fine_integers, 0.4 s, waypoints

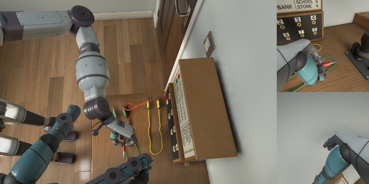R 601 -157 761, 58 74 -34, 81 -56 17, 119, tips 21 -14 152, 30 130 154, 6 130 155. L 588 -83 65, -6 -49 -87, -100 -2 8, 0, tips 25 -53 133, 26 -80 135, 9 -55 78. Base. Camera 649 -205 1078, 1 37 -93, 100 3 2
60066,-15745,76062,-19541,-11812,-15022,11900,2134,-1356,15192,2994,12956,15361,577,13025,15452,58784,-8285,6497,19526,-18652,4227,0,2486,-5272,13298,2605,-7967,13467,858,-5532,7845,0,0,0

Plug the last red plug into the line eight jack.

60085,-15732,76047,-19537,-11784,-15038,11900,2124,-1353,15192,2996,12954,15362,572,13023,15453,61529,-9100,7647,22327,-15441,4490,46,2692,-6615,12498,2904,-6661,12868,858,-5534,7835,7,-2,5
